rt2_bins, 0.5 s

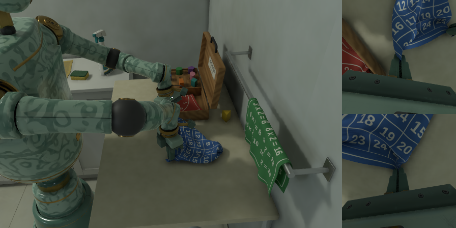R 470 -20 27, 2 2 -100, 44 -90 -1, 2. L 493 147 65, 17 -19 -97, -72 -69 1, 3. Base. Camera 437 -788 805, 4 80 -60, 100 -8 -4

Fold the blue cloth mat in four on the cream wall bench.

0 136 108 163 134 116 149 255 131 118 151 128 128 126 244 128 128 128
